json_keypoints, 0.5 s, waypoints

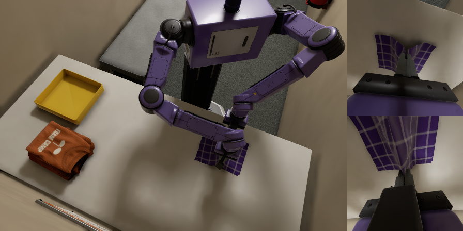R 524 -106 92, 1 1 -100, 53 85 1, 6. L 408 -35 108, 8 -4 -100, 54 84 1, 3. Base. Camera 812 -414 1093, -47 12 -87, 21 98 2
{"right": {"points": [522.8, -106.7, 212.2, 516.6, -117.1, 92.1, 530.7, -94.9, 92.3]}, "left": {"points": [398.2, -30.1, 227.0, 414.1, -25.7, 107.6, 401.7, -45.3, 107.5]}, "base": [0.0, 0.0, 0.000]}

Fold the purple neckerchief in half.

{"right": {"points": [528.6, -114.1, 279.4, 526.3, -117.4, 158.9, 540.2, -98.9, 160.4]}, "left": {"points": [409.3, -29.1, 294.2, 429.3, -20.8, 175.6, 415.5, -39.2, 174.3]}, "base": [0.1, 0.0, 0.000]}
